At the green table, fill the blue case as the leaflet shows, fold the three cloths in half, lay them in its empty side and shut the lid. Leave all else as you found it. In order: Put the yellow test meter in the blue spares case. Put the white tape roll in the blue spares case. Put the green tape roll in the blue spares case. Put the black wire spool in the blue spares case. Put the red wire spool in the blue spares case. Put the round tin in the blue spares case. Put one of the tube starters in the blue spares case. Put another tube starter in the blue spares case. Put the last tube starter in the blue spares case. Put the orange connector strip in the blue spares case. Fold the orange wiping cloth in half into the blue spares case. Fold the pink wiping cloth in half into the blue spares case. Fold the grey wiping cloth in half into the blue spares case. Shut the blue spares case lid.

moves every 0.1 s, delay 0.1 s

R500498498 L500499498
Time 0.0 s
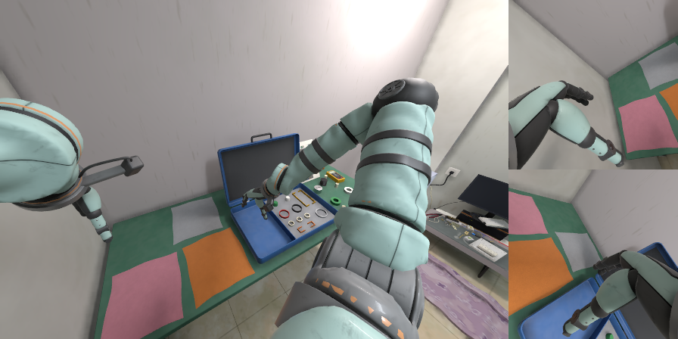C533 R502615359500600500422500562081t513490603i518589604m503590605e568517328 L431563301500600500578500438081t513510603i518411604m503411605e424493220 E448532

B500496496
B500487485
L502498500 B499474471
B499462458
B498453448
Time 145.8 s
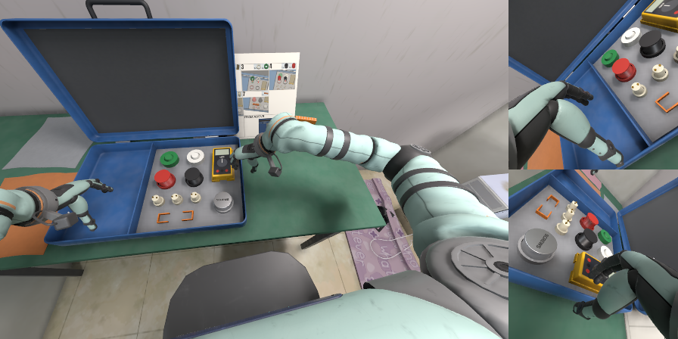C558 R500615324500600500406500534042t512512605i518566605m504567605e595578300 L411602285502599490518490402081t513510603i518411604m503411605e366548208 E488549

R537499520500516500500
R538499520500515500500
R537499521500515500500e520494486
R537499521500516499500e518494487
R537499520500516499500
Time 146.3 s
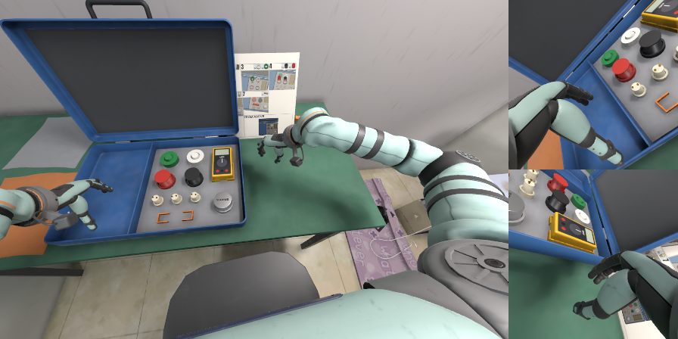C558 R521615336499600499421500561042t512512605i518566605m504567605e608573292 L411602285502600490518490402081t513510603i518411604m503411605e366548208 E488549

R537499520500516500500
R536498521501516500500
R536499521501515499500
R537499521500515499500
R536499521500516500500
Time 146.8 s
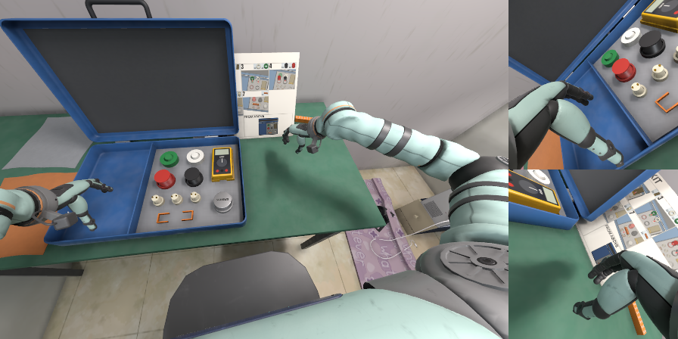C558 R542615348500600500443500582042t512512605i518566605m504567605e616568285 L411602285502600490518490402081t513510603i518411604m503411605e366548208 E488549

R533499522500516500500
R529499524500516500500
R525499526501516499500
R520499528501516499500
R516499530500516500500
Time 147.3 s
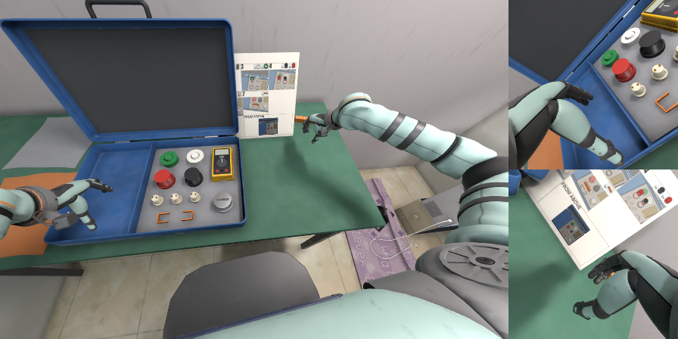C558 R558615362500600500471500596042t512512605i518566605m504567605e616567286 L411602285502600490518490402081t513510603i518411604m503411605e366548208 E488549

R513499531500515500500
R513500530501515499500
R513500530501516499500
R512500531501515499500
R508500533501513499500
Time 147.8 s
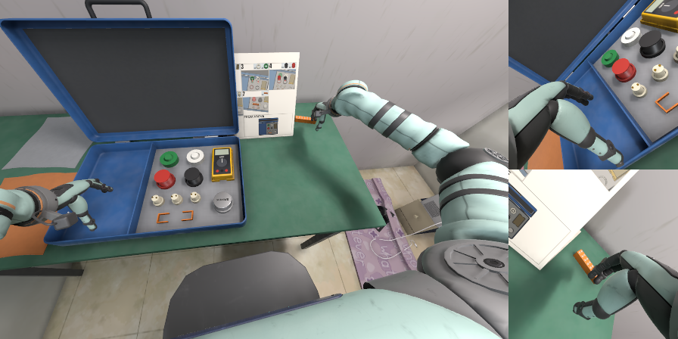C558 R566616379499600499500501600042t512512605i518566605m504567605e607570295 L411602285502600490518490402081t513510603i518411604m503411605e366548208 E488549

R502502535501510500500
R494505535501506500500
R489508533501504499500
R488511525
R491514517
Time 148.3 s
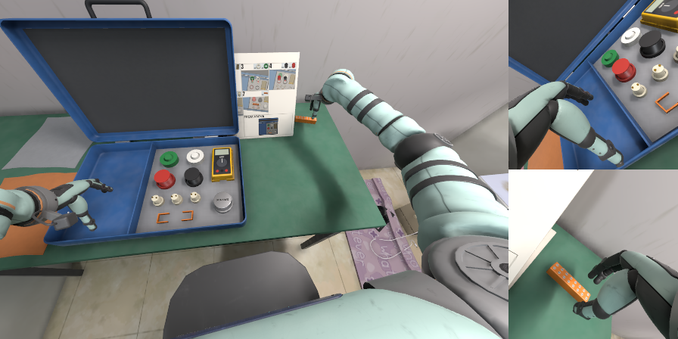C558 R565620398499600499515501599042t512512605i518566605m504567605e588572306 L411602284502599490518490402081t513510603i518411604m503411605e366548208 E488549

R495512508
R498508501
R499503499
hold
hold
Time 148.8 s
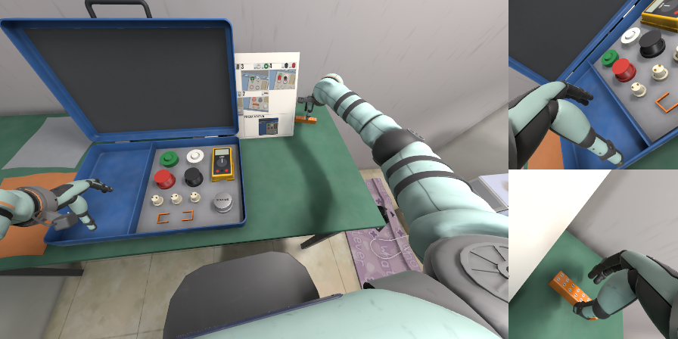C558 R564625402500600500515500599042t512512605i518566605m504567605e583573308 L411602284502600490518490402081t513510603i518411604m503411605e366548208 E488549

hold
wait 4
R500501498
R500505498
R501510498
R501513497
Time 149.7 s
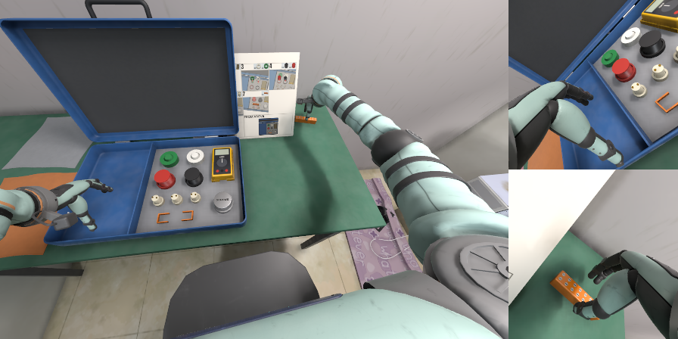C558 R564627402500600500515500599042t512512605i518566605m504567605e582574308 L411602284502599490518490402081t513510603i518411604m503411605e366548208 E488549

R501511497
R501506498500500500500
hold
R500499499
hold
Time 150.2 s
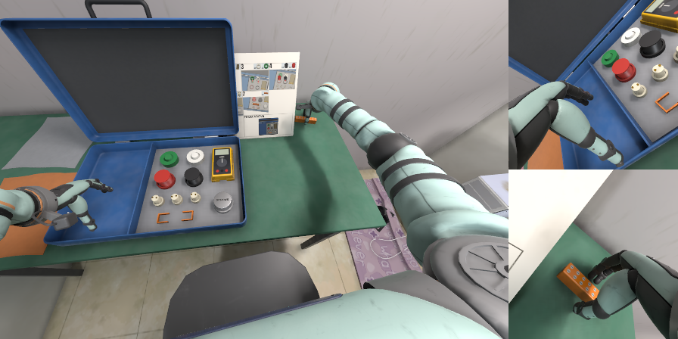C558 R564632401500600500515500599042t512512605i518566605m504567605e581576307 L411602284502599490518490402081t513510603i518411604m503411605e366548208 E488549

hold
Rt500504500i500497500m500497500
Rt500506500i500495500m500495500
Ri500495500
Rt500505500i500495500m500495500
Rt500504500i500495500m500495500
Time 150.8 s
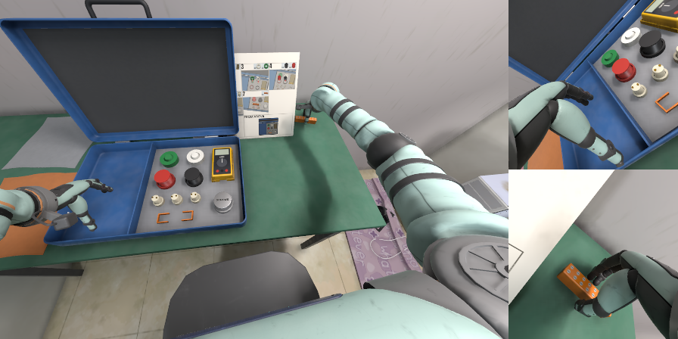C558 R564632401500600500515500599032t512517605i518562605m504562605e581576307 L411602284502599490518490402081t513510603i518411604m503411605e366548208 E488549

Rt500504500i500495500m500495500
Rt500504500i500495500m500495500
Rt500505500i500495500m500495500
Rt500505500i500495500m500495500
Rt500505500i500494500m500495500
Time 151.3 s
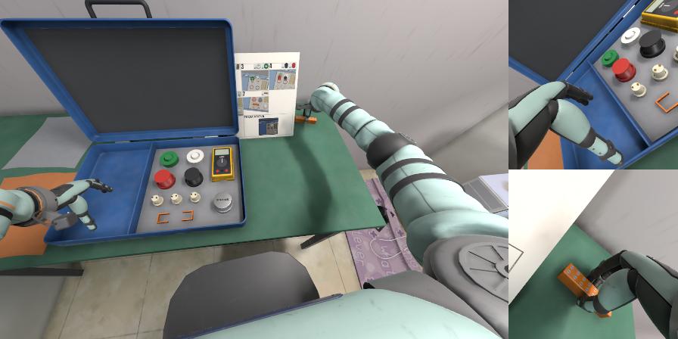C558 R564632401500600500515500599019t513523605i517555606m504555605e581576307 L411602284502599490518490402081t513510603i518411604m503411605e366548208 E488549

Rt500501500i500499500m499500500
Rt501508498i500496498m500499499
Rt501514495i500492497m500497498
Rt502517494i500489496m500495498
hold
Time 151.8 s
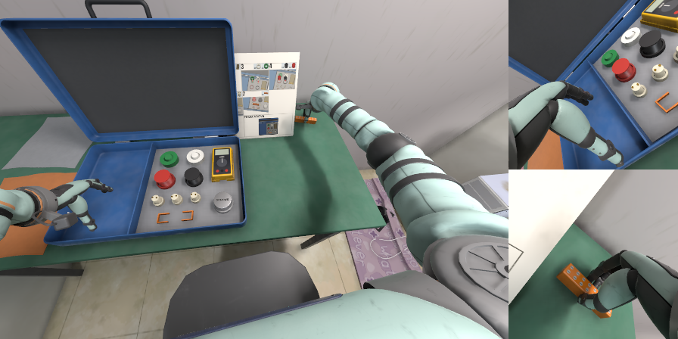C558 R564632401500600500515500599015t513526604i518553605m503554605e581576307 L411602284502599490518490402081t513510603i518411604m503411605e366548208 E488549

Rt501516495i499488496m500494498
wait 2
R500494498
R500488497
R501481495
R502475492
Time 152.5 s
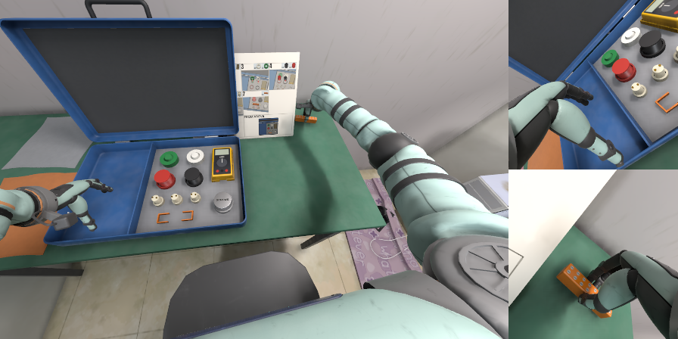C558 R564629400500600500515500599015t512525604i518553605m503553605e584574307 L411602284502599490518490402081t513510603i518411604m503411605e366548208 E488549

R502475484500498500500
R503478475500496500500
R504483466500495500500
R505487458499494501500e539493477
R503490455499494501500
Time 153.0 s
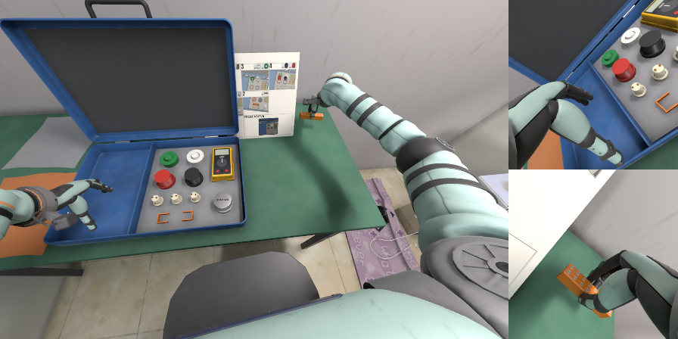C558 R565618388500600501509499600015t512525604i518553605m503553605e602572297 L411602284502599490518490402081t513510603i518411604m503411605e366548208 E488549

R498492454499494500500
R491493456499495500500
R484495459499496500500
R476497461499497500500
R471499462499497501500
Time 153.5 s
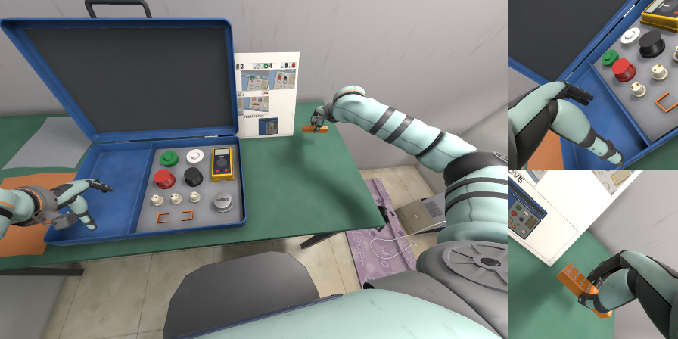C558 R560614364501600501499499600015t512525604i518553605m503553605e614569288 L411602285502599490518490402081t513510603i518411604m503411605e366548208 E488549

R469499463
R468499463499498500500
R467499463499498500500
R468498463499498500500
R468498464499498500500
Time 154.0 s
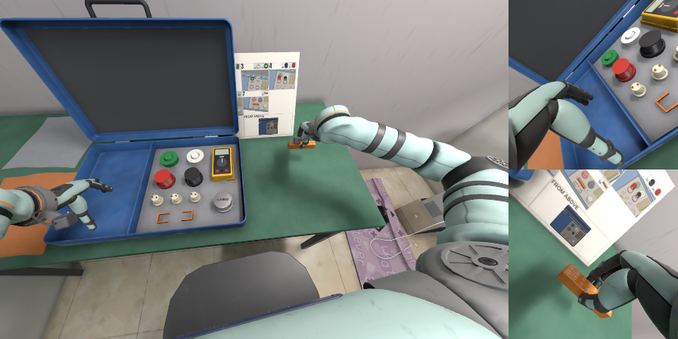C558 R542614344500600500496500600015t512525604i518553605m503553605e611573289 L411602285502599490518490402081t513510603i518411604m503411605e366548208 E488549

R468498464500498501500
R468499463500498501500
R469499464499498500500
R470498466499498500500
R473498468499498500500
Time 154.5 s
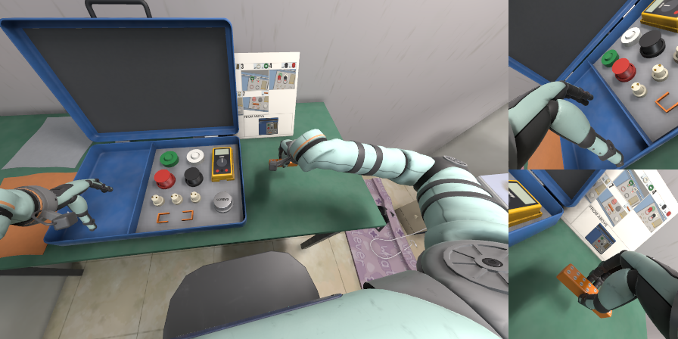C558 R524614325500600500492500600015t512525604i518553605m503553605e599581296 L411602285502599490518490402081t513510603i518411604m503411605e366548208 E488549

R480498476500498500500
R488498485
R495499492
R499499497499500500500
hold
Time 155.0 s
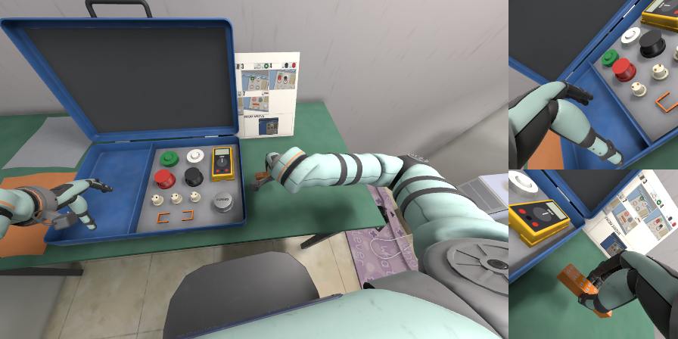C558 R516614315500600500490500599015t512525604i518553605m503553605e592584298 L411602285502600490518490402081t513510603i518411604m503411605e366548208 E488549

hold
R501498500
hold
B500503500
B498510500
B496521500
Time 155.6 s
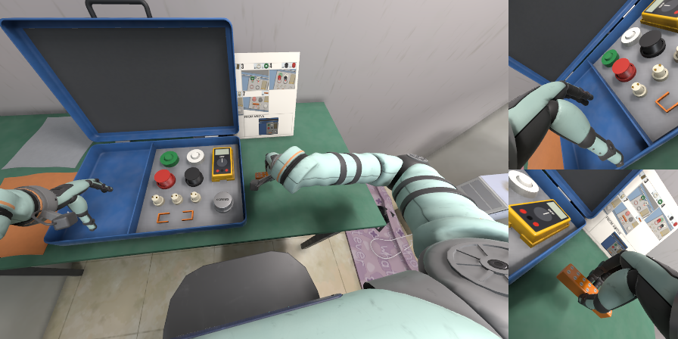C558 R516614316500600500490500599015t512525604i518553605m503553605e591583298 L410602284502599490518490402081t513510603i518411604m503411605e365548208 E488549

B494533500
B492543501
B490550501
B489556500
B489560500
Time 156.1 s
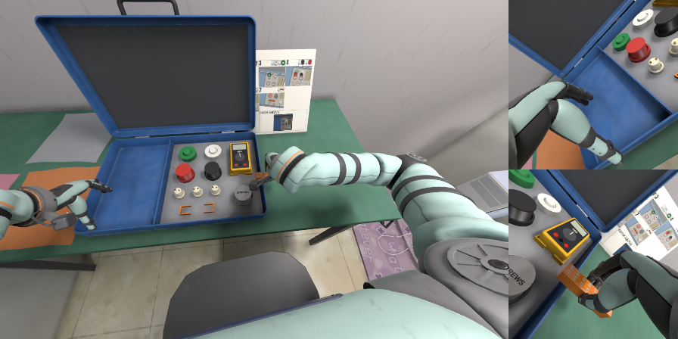C558 R516614315500600500490500599015t512525604i518553605m503553605e589583297 L410602284502599490518490402081t513510603i518411604m503411605e363548207 E488549

B489562501
B488562501
B489560501
B490556501
B491549501
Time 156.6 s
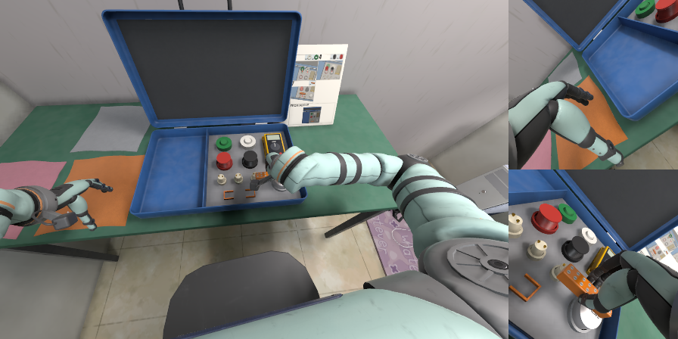C558 R517614316500600500490500599015t512525604i518553605m503553605e590583298 L411602285502600490518490402081t513510603i518411604m503411605e364548208 E488549

B492541500
B494532500
B496521500
B498510500
hold
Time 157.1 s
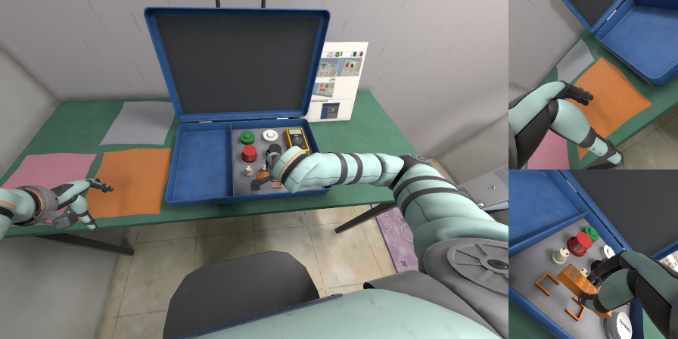C558 R517614316500600500490500599015t512525604i518553605m503553605e594583299 L411602285502600490518490402081t513510603i518411604m503411605e368548209 E488549

Rm501493497
hold
hold
hold
hold
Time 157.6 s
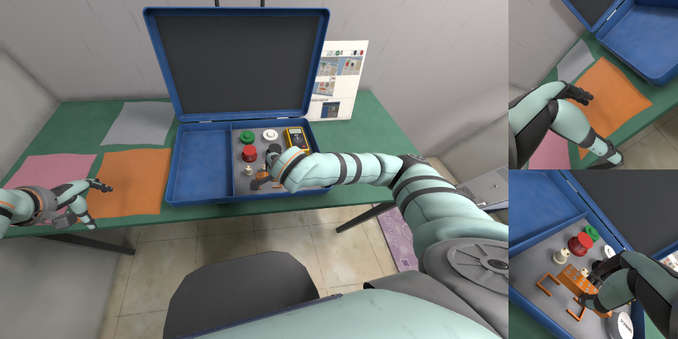C558 R516614316500600500490500599015t512525604i518552605m504553605e592583298 L411602285502600490518490402081t513510603i518411604m503411605e366548208 E488549

hold
hold
R500504500
R499510500
R499516500
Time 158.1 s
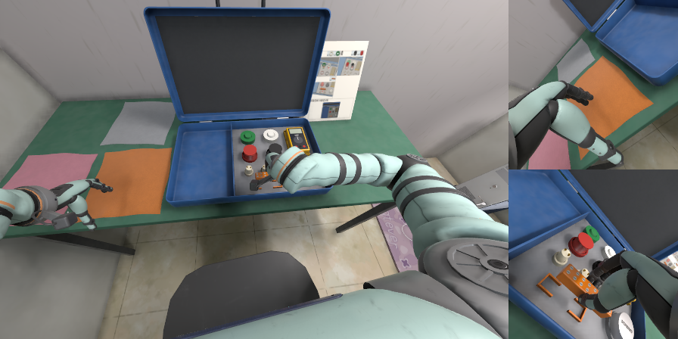C558 R516616316500600500490500599015t512525604i518552605m504553605e592585298 L411602285502599490518490402081t513510603i518411604m503411605e366548208 E488549

R499519499
R500515499
R501509499
R501503499
R501500499
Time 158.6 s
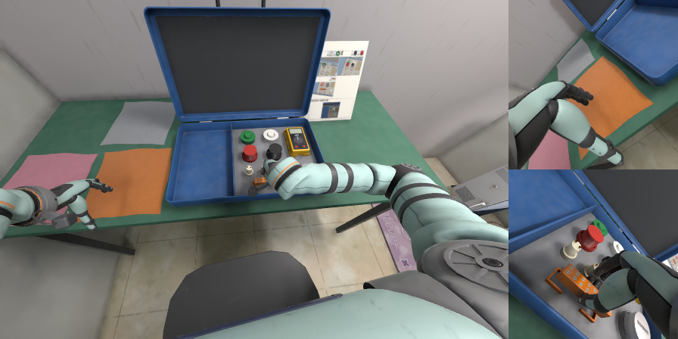C558 R516624316500600500490500599015t512525604i518552605m504553605e593589295 L411602285502599490518490402081t513510603i518411604m503411605e366548208 E488549

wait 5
R501499500
hold
hold
hold
R500499499501501500500
R500500499t503516495m500494498
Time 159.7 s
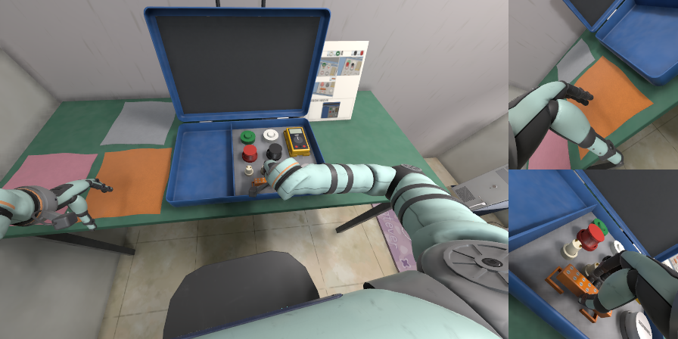C558 R516624316500600500490500600015t512525604i518552605m504553605e592589295 L411602285502599490518490402081t513510603i518411604m503411605e366548208 E488549

R500501499500501501500
R499502499500501501500
R500504499500501500500
R500504499
R500504499
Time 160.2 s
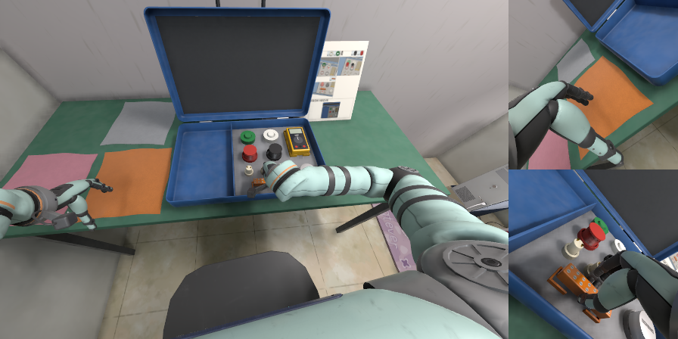C558 R515626316500600500492500600015t513525604i518552605m504553605e592591294 L411602285502599490518490402081t513510603i518411604m503411605e366548208 E488549

R501504499
R501505499
R501499500
R501495499
hold
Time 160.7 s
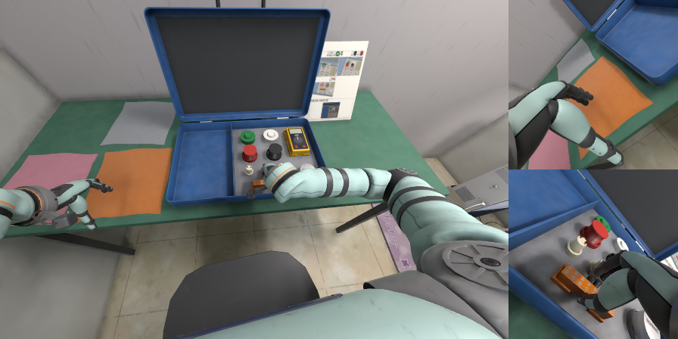C558 R515627316500600500492500600015t513525604i518552605m504553605e592591294 L411602285502599490518490402081t513510603i518411604m503411605e366548209 E488549

hold
hold
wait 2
R501499499500499500500t500516495
R501498499
R501498499500499500500
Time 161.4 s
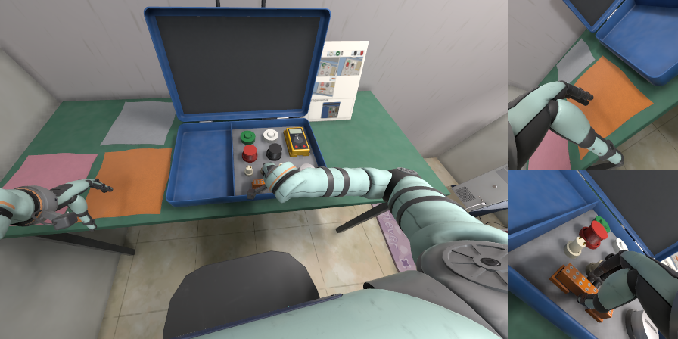C558 R515627316500600500491500600015t513525604i518552605m504553605e592591294 L411602285502599490518490402081t513510603i518411604m503411605e366548208 E488549

R500499499500498500500
R500500499
R501501499
R501502499
R501503499
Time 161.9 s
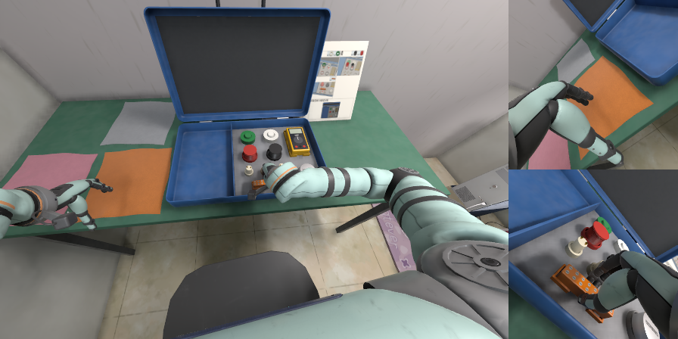C558 R515628316500600500489500599015t513525604i518552605m504553605e593591293 L411602285502599490518490402081t513510603i518411604m503411605e366548208 E488549

R501503499
R501499499
hold
hold
R501499499
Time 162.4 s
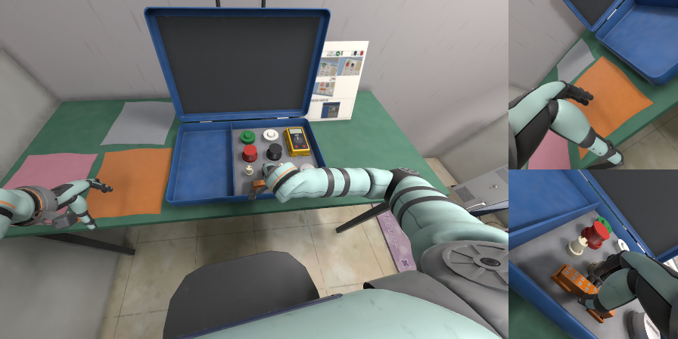C558 R515628316500600500489500599015t513525604i518552605m504553605e593591293 L411602285502599490518490402081t513510603i518411604m503411605e366548208 E488549

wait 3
R500499499
hold
R500499499
R499499499
hold
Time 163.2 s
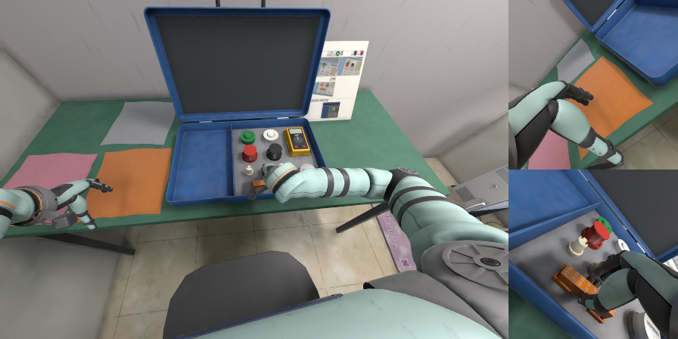C558 R515628316500600500489500599015t513525604i518552605m504553605e592591293 L411602285502599490518490402081t513510603i518411604m503411605e366548208 E488549

R500499499
hold
R501500499
R501501499
R501502499
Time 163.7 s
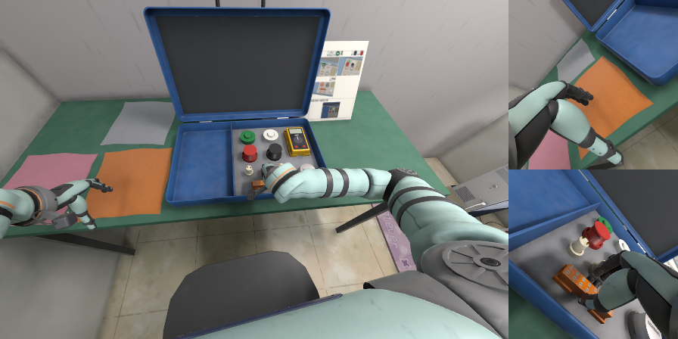C558 R515628316500600500489500599015t512525604i518552605m504553605e592591293 L411602285502599490518490402081t513510603i518411604m503411605e366548208 E488549

R501501499
R501501499
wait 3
Rt501509498i500494499m500497499
Rt500501500i500499500m500499500
Rt500499500i500501500m500501500
Rt500499500i500502500m500502500
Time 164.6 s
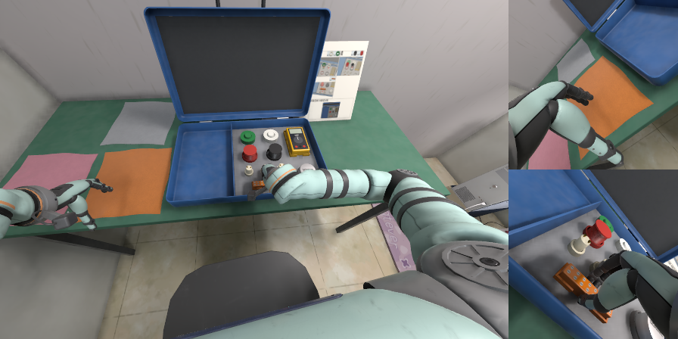C558 R515629316500600500490500599017t512524605i518553606m504554605e592591293 L411602285502599490518490402081t513510603i518411604m503411605e366548208 E488549

Rt500498500i500502500m500502500
Rt500498500i500503500m500503500
Rt500496500i500504500m500504500
hold
hold
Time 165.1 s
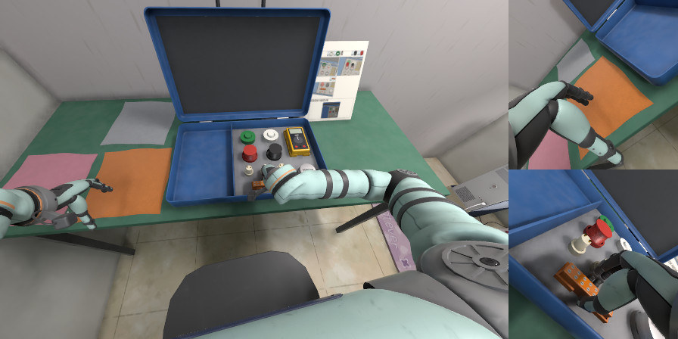C558 R515629316500600500489500599026t512520605i518558606m504558605e592592293 L411602285502600490518490402081t513510603i518411604m503411605e366548208 E488549

hold
R501496499
R501491499
R501484500
R501476500
R500474499
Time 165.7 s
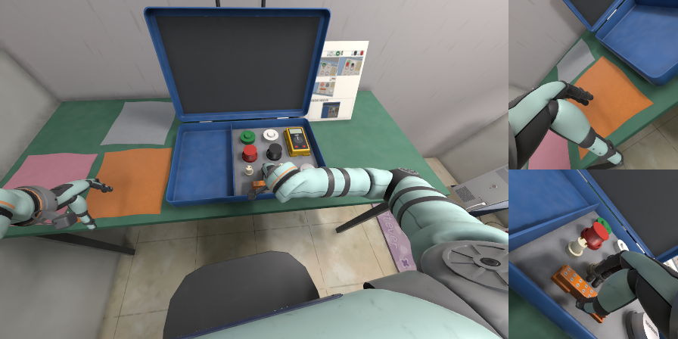C558 R515625316500600500490500599027t512519605i518559606m504559605e592590295 L411602285502599490518490402081t513510603i518411604m503411605e366548208 E488549

R500479499
R500487499
R501494499
hold
hold
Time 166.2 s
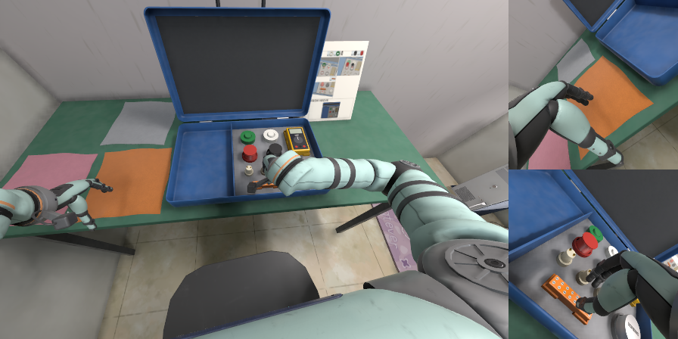C558 R515617316500600500489500599027t512519605i518559606m504559605e591587297 L411602285502599490518490402081t513510603i518411604m503411605e366548208 E488549

R498499500500498500500i500501500m499501500 L503499499500502500500t500498501i500502501m500502500e499517498
R495498502500496500500t500495500i500506500m499506500 L505499500500505500500t500493501i500507501m500508500e500532498
R491498504501493500500 L508500500500509500500t500489501i500511501m500512500e502534500
R487497506501490500500m500504500 L512502500501513499500t500487500i500512500m500512500e503527500
R484497507500488500500 L514502500501515499500t500488500i500511500m500512500e504526502
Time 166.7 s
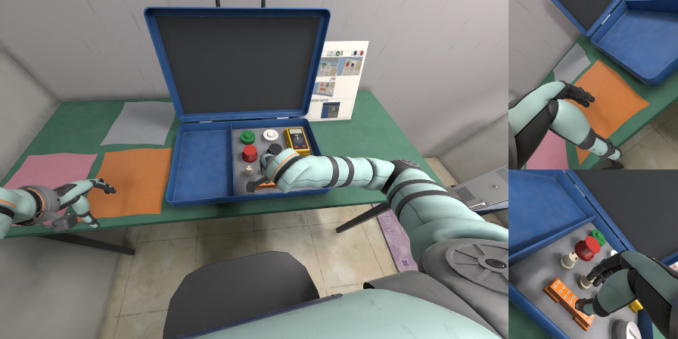C558 R512617318500600500481500598036t512515605i518564606m503564605e589587298 L413603285502599490507490401069t513502605i518420606m503420605e367561208 E488549

R484497508500487501500 L515501500501515500500t500488500i500511500m500512500e505528504
R484497507500487501500 L516501499501515500500t500497500i500501500m500502500e507529505
R484497507500487500500 L516502499501516499500t500488499i500506499m500503499e508529505
R483497507500487500500 L516502498501516499500t500498500i500502500m500502500e507521506
R483497508500487501500 L516501499501515499500t500496500i500505500m500505500e504513507
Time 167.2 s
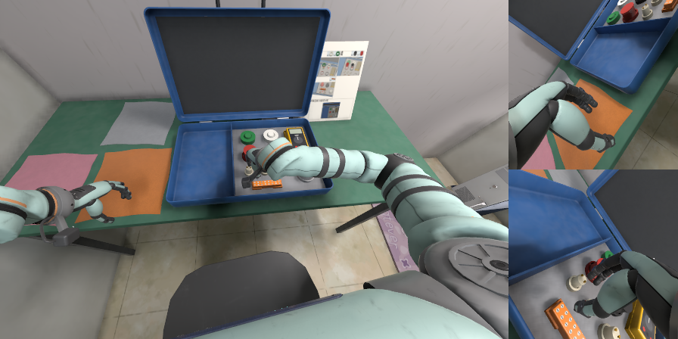C558 R502616322500600500457500590038t512514605i518565606m503564605e585585301 L421605285500600492477492403044t513488604i518431605m503430605e371575210 E488549

R484497507500487501500 L516501499501515499500i500503500m500505500e504509508
R484497507500487501500 L516502499501516499500t500489498i500507499m500503499e503509508
R484497507501487501500 L516502499501516499500t500499500i500502500m500502500e504509509
R484497507501488500500 L515501500501515500500t500493499i500505500m500503500e503508511
R484497507500488500500 L515501500501515500500t500505501i500498501m500500501e503508511
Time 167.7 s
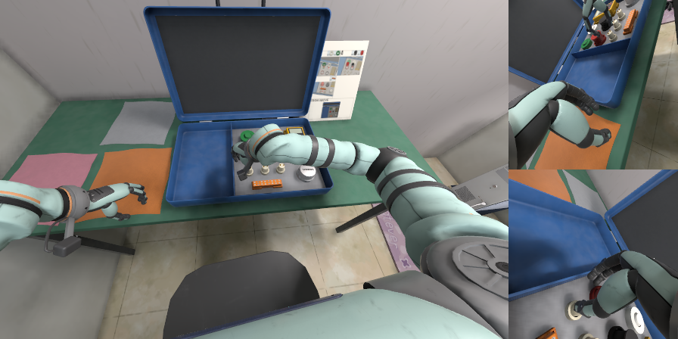C558 R492615327500600501436499577038t512514605i518565606m503564605e580583304 L430606285499600494449494414033t513482604i518437605m504435605e372580214 E488549

R484498507500487500500 L515502500501515499500i500498500
R484496508500487501500 L515502499501516499500
R484497507500487501500 L516502499500516499500
R484497507500487500500 L516501500500515499500
R484497507500487500500 L515501499501515499500
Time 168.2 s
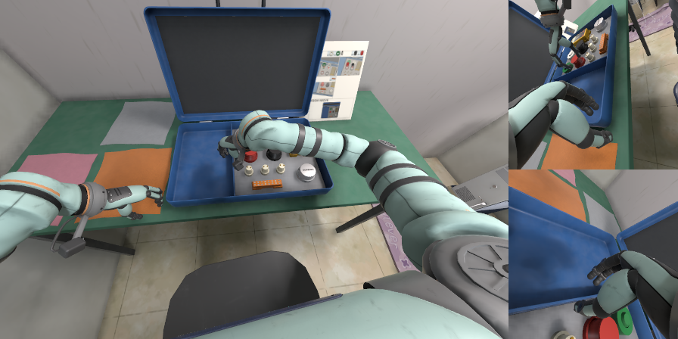C558 R483614331500600500419500559038t512514605i518565606m503564605e574580308 L438608285498600495426496433038t513486605i518435605m504435605e374584221 E488549

R484496507501487501500 L515502499501516499500e507510514
R484497507501487501500 L515502500501516499500e508510516
R483497507500488500500 L516501500501515499500e507508516
R484497507500488500500 L516501499501515499500e507507516
R484497508500487500500 L515502499501516500500e508507517
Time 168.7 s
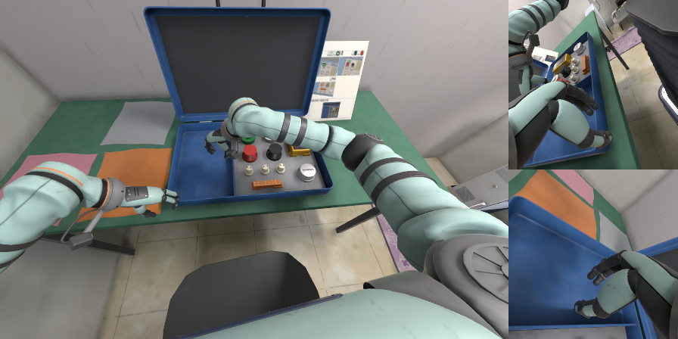C558 R473614336500600500407500537038t512514605i518565606m503564605e565578310 L446610285499600497409498458038t513486605i518435605m504435605e378588229 E488549

R484497507500487501500 L515502500501515500500
R484497507500487501500 L515501500501515499500
R484497507501487500500 L516501499501516499500
R485497507501488500500 L515502499501515499500
R486497506500489500500 L514501499500513499500
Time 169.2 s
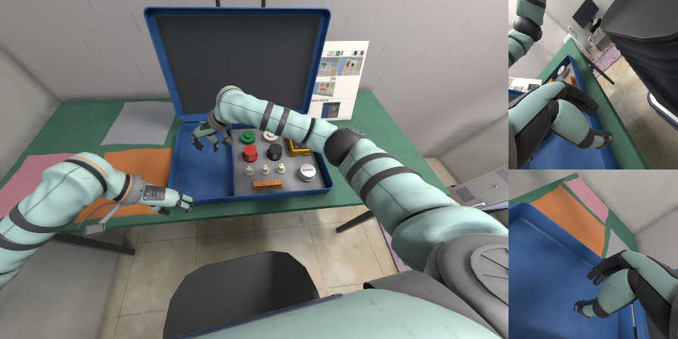C558 R463613340500600500401500512038t512514605i518565606m503564605e552575311 L455612285499600500401499488038t513486605i518435605m504435605e382591238 E488549

R490497504500492500500 L510500499500510500500
R494497502501495501500 L506500499501506500500
R498498500 L504499499
L502498499500501500500
R501498499500500500500
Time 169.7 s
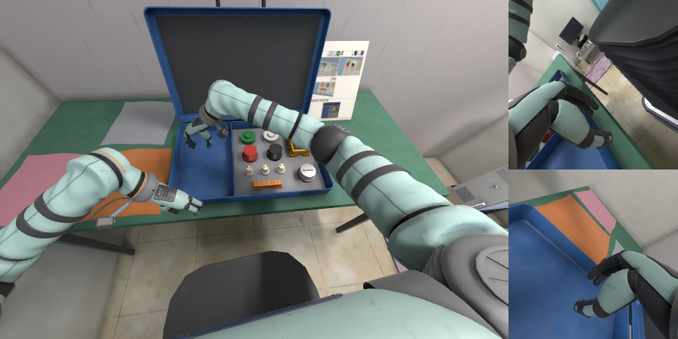C558 R459612342500600500400500501038t512514605i518565606m503564605e547574311 L458612285500600500400500501038t513486605i518435605m504435605e384591242 E488549

L501499500
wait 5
L501498499
hold
hold
B500501500
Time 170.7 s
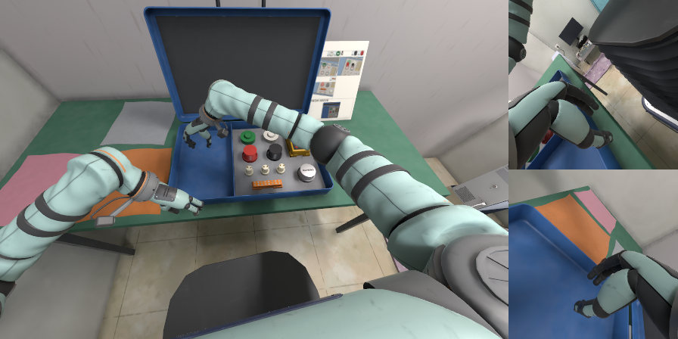C558 R459612342500600500400500501038t512514605i518565606m503564605e547574311 L458612285500600500400500501038t513486605i518435605m504435605e384591242 E488549

B503506502
B509517505
B516529509
B521539512
B525546514
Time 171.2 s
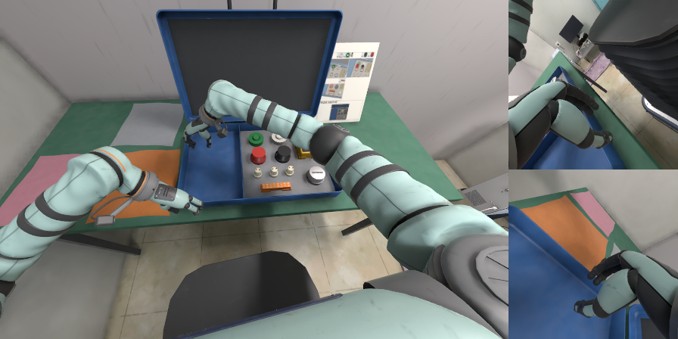C558 R458612343499600500400499501038t512514605i518565606m503564605e545574311 L457612286500600500400500501038t513486605i518435605m504435605e382591243 E488549

B527551515
B527553515
B527551515
L502498498 B525546514
B521540512
